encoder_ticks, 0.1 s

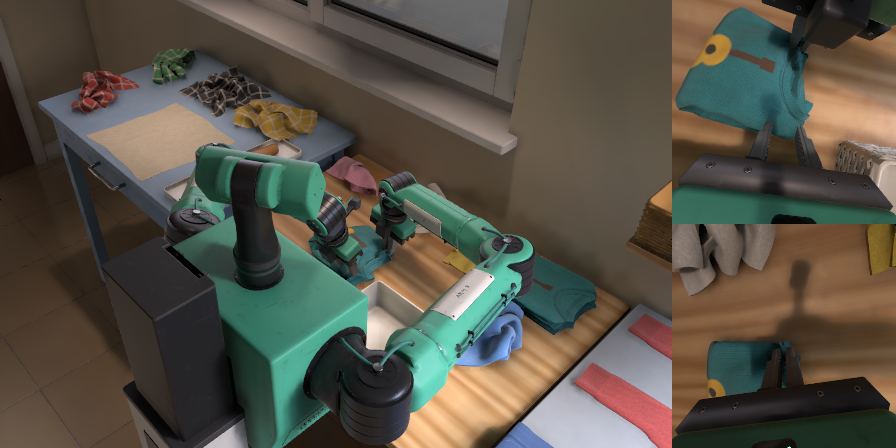R joints 90 -3 -98 76 -91 73 -100, 577 179 26, 7 14 -99, 0 -99 -14, 7. L joints 73 51 -80 140 60 -95 86, 433 182 50, 34 0 -94, 0 -100 0, 34. Torso joints 489. Base. Camera -392 -656 1114, 54 57 -62, 73 -69 0
3068,2012,933,2909,1015,2883,906,7,2876,2626,1137,3645,2734,965,3025,34,489,0,0,2048

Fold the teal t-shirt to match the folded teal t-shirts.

3068,2011,932,2909,1015,2883,905,5,2867,2630,1117,3635,2709,985,3020,34,489,0,0,2048
